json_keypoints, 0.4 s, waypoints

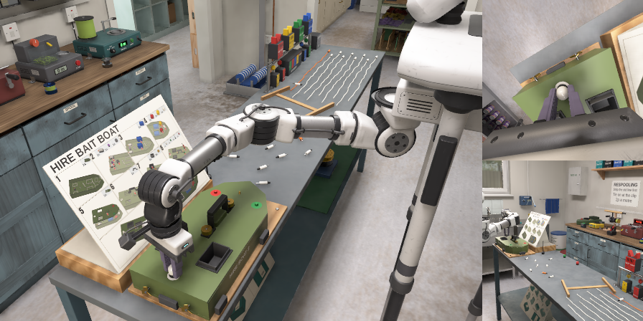R 590 547 100, 0 0 -100, 97 -25 0, 21. Base. Camera 164 1028 790, 39 -74 -55, -89 -45 -2
{"arm": {"points": [591.0, 547.6, 219.7, 570.7, 552.4, 99.7, 610.2, 542.1, 99.6]}, "base": [0.0, 0.0, 0.000]}

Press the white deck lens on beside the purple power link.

{"arm": {"points": [590.9, 547.8, 210.0, 580.6, 550.0, 90.0, 600.3, 544.8, 89.9]}, "base": [0.0, -0.1, 0.000]}
